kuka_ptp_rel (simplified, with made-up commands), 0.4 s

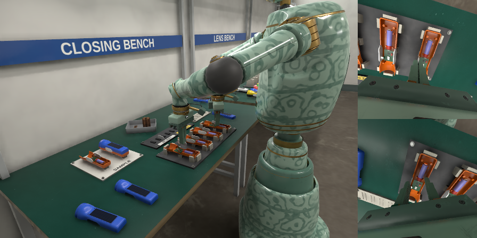R joints 74 10 -101 107 99 -112 126, 334 -15 53, 4 -15 -99, -19 97 -15, 37. L joints 78 50 -95 104 98 -88 62, 449 247 64, 0 0 -100, 36 93 0, 1. Torso joints 318. Base. Camera 248 1013 452, 25 -90 -35, -97 -25 -5

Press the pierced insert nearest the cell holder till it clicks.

R: PTP_REL {A1 0.50, A2 0.03, A3 0.10, A4 0.29, A5 0.60, A6 -0.18, A7 0.22}
L: PTP_REL {A1 -1.44, A2 0.84, A3 0.17, A4 1.61, A5 -4.71, A6 2.45, A7 0.79}
L: GRIP(0.0)
